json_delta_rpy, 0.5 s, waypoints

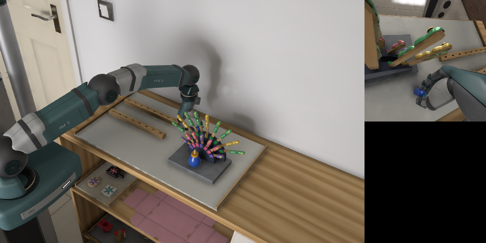R 283 657 54, 50 34 -80, -66 -44 -60, 14, tips 15 32 125, 24 60 125, 6 61 125. Base. Camera 960 -407 1075, -45 64 -62, 82 58 0

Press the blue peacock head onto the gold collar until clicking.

{"arm": {"position": {"x": 0.0, "y": 0.3, "z": 5.5}, "grip": 0.00, "thumb": {"thumb_x": 0.9, "thumb_y": 4.4, "thumb_z": -2.1}, "index": {"index_x": 0.1, "index_y": -4.7, "index_z": -1.1}, "middle": {"middle_x": 0.0, "middle_y": -2.7, "middle_z": -1.0}}}
